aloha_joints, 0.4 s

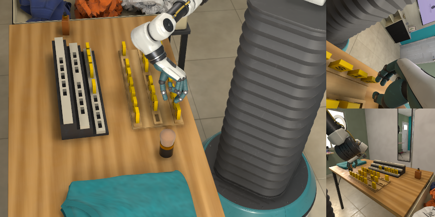R joints 1 28 98 70 -89 -113, 379 -260 91, 38 14 -91, -37 93 -1, 21, tips 15 29 124, 23 65 125, 6 65 126, -10 40 66, -21 39 60. Torso joints 448. Base. Camera 1541 267 1322, -64 -30 -71, -48 87 6
[0.013, 0.492, 1.719, 1.223, -1.551, -1.979, 0.21, 0.015, 0.029, 0.124, 0.023, 0.065, 0.125, 0.006, 0.065, 0.126, -0.010, 0.040, 0.066, -0.021, 0.039, 0.060, 0.448, 0.000, 0.000, 0.000]

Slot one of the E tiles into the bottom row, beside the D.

[0.106, 0.384, 1.618, 1.165, -1.769, -2.242, 0.22, 0.014, 0.030, 0.124, 0.023, 0.065, 0.125, 0.006, 0.064, 0.126, -0.010, 0.040, 0.066, -0.021, 0.039, 0.059, 0.448, 0.000, 0.000, 0.000]
